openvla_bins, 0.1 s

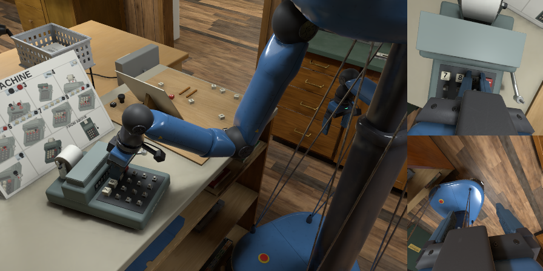R 529 -33 1463, -2 79 62, 88 -27 38, 94. L -243 104 1018, -38 64 66, 33 -58 75, 18. Base. Camera 1636, 3 -79 -62

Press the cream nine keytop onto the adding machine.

128 128 128 128 128 128 255 128 128 128 128 128 128 90 128 128 128
